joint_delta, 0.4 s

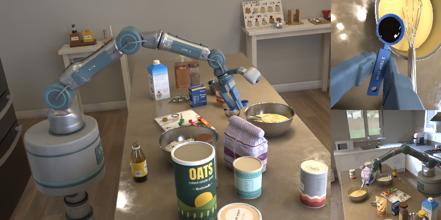R joints 4 53 61 -2 45 130, 831 -58 153, 37 -5 -93, 68 -67 30, 18. Torso joints 272. Base. Camera 506 -1684 853, 0 92 -39, 99 -4 -10

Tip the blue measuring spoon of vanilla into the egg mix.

R497544403474555565497 B500500500
